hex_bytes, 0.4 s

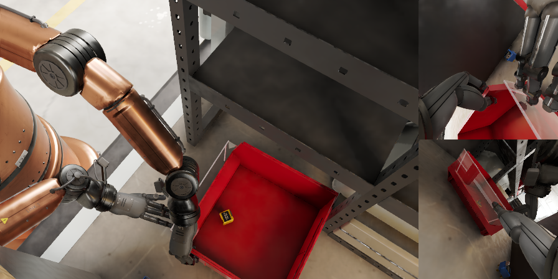R -152 921 220, 29 95 -8, 92 -30 -24, 22, tips 46 87 63, 22 119 84, 7 125 87, -13 121 84. L -43 883 123, 31 95 -11, 35 -1 94, 0, tips 10 -33 104, 18 -42 105, 3 -45 106, -12 -48 103. Camera 1554, 0 91 42, 100 0 0

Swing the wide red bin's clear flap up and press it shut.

80C6FA793800800800AC88008008008008008007DA8367BF7E98067E7800801800800800800FEB7849F594181D6E18A37F374685E7EC77A834
